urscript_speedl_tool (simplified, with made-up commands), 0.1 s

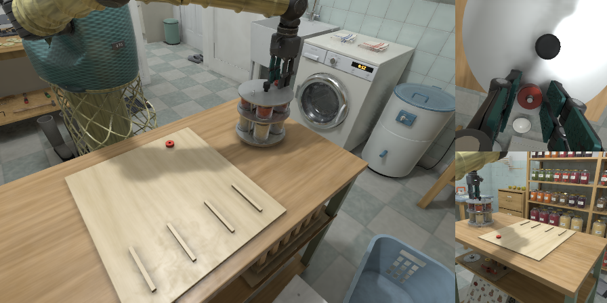R 191 361 812, 0 100 0, -62 0 79, 36. Base. Camera 565, 2 65 76, 100 -3 0

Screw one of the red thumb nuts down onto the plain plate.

speedl(in_tool([-0.005, -0.002, 0.005, -0.01, -0.01, -2.02]), a=5)
rq_move(173)
set_base([0.000, 0.000, 0.00])
